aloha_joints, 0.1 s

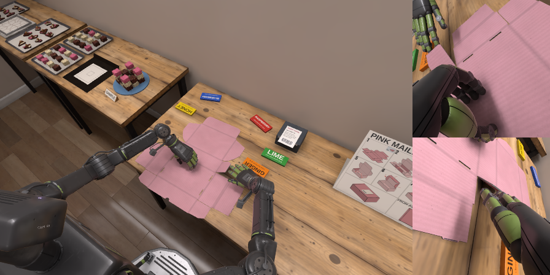R joints 59 39 -72 64 95 -47 -63, 596 -221 828, 20 -8 -98, 35 94 -1, 31, tips 56 104 74, 27 143 97, 5 157 97, -18 145 98, -39 120 88. L joints 50 15 -42 53 74 -76 -72, 552 89 818, 1 0 -100, -2 100 0, 48, tips 16 -16 124, 21 -79 126, 4 -79 126, -12 -79 122, -28 -81 109. Torso joints 458. Base. Camera 142 -389 1842, 47 37 -80, 54 -84 -8
[0.869, 0.262, -0.725, 0.931, 1.295, -1.331, -1.258, 0.50, 0.016, -0.016, 0.124, 0.021, -0.079, 0.126, 0.004, -0.079, 0.126, -0.012, -0.079, 0.122, -0.028, -0.081, 0.109, 1.037, 0.676, -1.252, 1.111, 1.655, -0.820, -1.098, 0.32, 0.056, 0.104, 0.074, 0.027, 0.143, 0.097, 0.005, 0.157, 0.097, -0.018, 0.145, 0.098, -0.039, 0.120, 0.088, 0.458, 0.000, 0.000, 0.000]

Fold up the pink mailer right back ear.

[0.861, 0.248, -0.740, 0.894, 1.274, -1.310, -1.271, 0.59, 0.014, -0.014, 0.125, 0.021, -0.090, 0.125, 0.003, -0.081, 0.126, -0.012, -0.079, 0.122, -0.028, -0.081, 0.109, 1.038, 0.669, -1.250, 1.097, 1.661, -0.825, -1.109, 0.32, 0.056, 0.104, 0.074, 0.027, 0.144, 0.096, 0.005, 0.156, 0.098, -0.017, 0.144, 0.097, -0.040, 0.123, 0.085, 0.458, 0.000, 0.000, 0.000]
